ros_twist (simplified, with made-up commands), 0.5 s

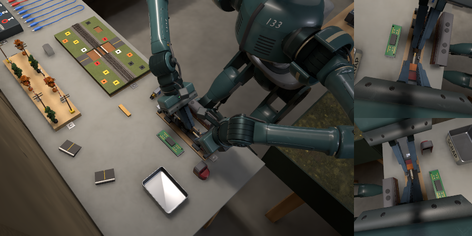R 456 131 57, -11 61 -79, 99 17 0, 4. L 445 189 45, 9 -49 -87, -98 -18 0, 18. Camera 745 473 789, -31 -44 -84, -85 53 4

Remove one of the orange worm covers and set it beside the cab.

right_twist: {linear: {x: 0.000, y: 0.001, z: 0.007}, angular: {x: 0.00, y: 0.00, z: 0.00}}
right_gripper: {position: 0.007}
left_twist: {linear: {x: -0.001, y: 0.000, z: 0.044}, angular: {x: 0.00, y: 0.00, z: 0.00}}
left_gripper: {position: 0.010}
